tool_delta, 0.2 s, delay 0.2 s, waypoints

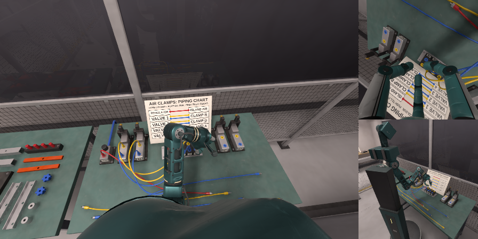R 117 621 348, 29 93 24, -95 31 -6, 26, tips 0 -21 152, 19 11 152, -18 11 152. Base. Head -34 51. Camera 869, 0 78 63, 100 0 0

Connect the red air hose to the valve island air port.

R553517528522510499499t500500500i500500500m499500500 B500500500
